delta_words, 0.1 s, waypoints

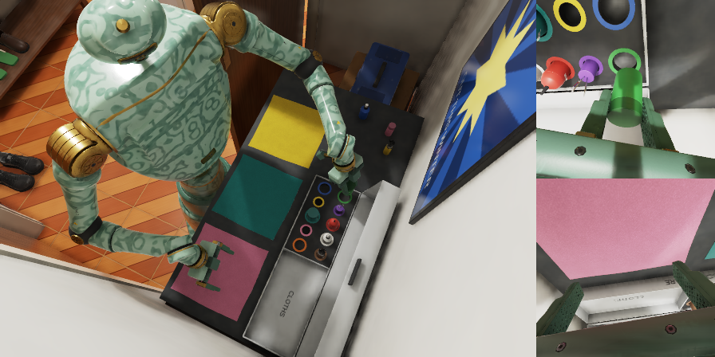R -198 1207 161, 45 88 -16, 33 1 94, 110. L 219 1185 428, 25 93 -27, 73 1 69, 35. Base. Camera 1299, -4 93 36, 100 5 0

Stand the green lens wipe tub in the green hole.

R up 1 tipaway 0 L left 4 down 19 near 8 cw 1 close 4 B500500500
